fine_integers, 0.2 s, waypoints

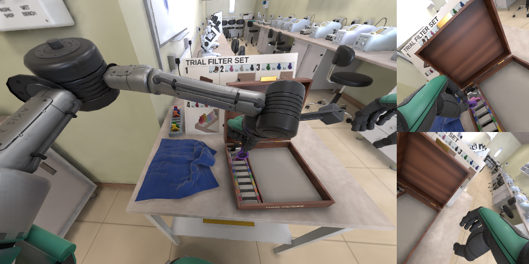R 519 -294 180, 1 1 -100, 97 25 1, 40, tips 15 19 124, 21 74 125, 4 74 125, -12 75 122, -28 77 109. L 464 -15 122, 0 0 -100, -95 -30 0, 0, tips 15 -39 125, 16 -55 126, 7 -44 69, -10 -41 62, -21 -40 56. Base. Head 17 31. Camera 178 26 427, 70 25 -67, 28 -96 -6
51884,-29441,18013,19264,24745,171,4015,1517,1906,12406,2098,7409,12522,408,7434,12513,-1241,7499,12175,-2763,7690,10945,46384,-1504,12242,-25326,18587,40,0,1498,-3926,12492,1634,-5541,12601,674,-4394,6937,-1030,-4085,6180,-2133,-4015,5584,0,0,0,2935,5341

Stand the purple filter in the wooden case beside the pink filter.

51882,-29445,18011,19265,24744,170,4027,1529,1874,12411,2093,7400,12532,409,7452,12518,-1243,7480,12171,-2756,7675,10945,46455,-1558,10384,-25474,17880,158,0,1576,-4382,12373,1698,-5104,12472,672,-4395,6974,-1049,-4105,6168,-2047,-3943,5624,-5,3,1,2922,5349
